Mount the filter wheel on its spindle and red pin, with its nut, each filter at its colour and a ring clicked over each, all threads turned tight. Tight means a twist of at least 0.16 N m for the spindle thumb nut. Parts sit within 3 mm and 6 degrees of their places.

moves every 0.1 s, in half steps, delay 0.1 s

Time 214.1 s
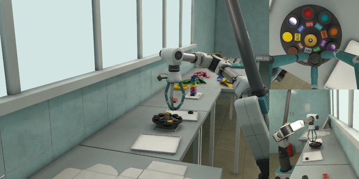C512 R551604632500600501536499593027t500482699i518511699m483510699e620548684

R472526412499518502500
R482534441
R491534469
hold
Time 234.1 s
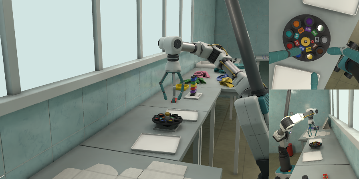C512 R549588625500600499585500448064t500462699i533519700m467519700e619535677

hold
hold
hold
hold
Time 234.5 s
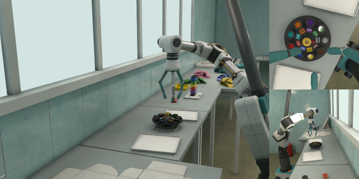C512 R549587625500600500585500448064t500462699i533519700m467519700e619534676

hold
hold
hold
hold
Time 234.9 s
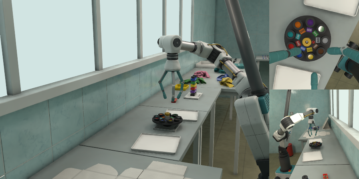C512 R549587625500600500585500448064t500462699i533519700m467519700e619534676

done
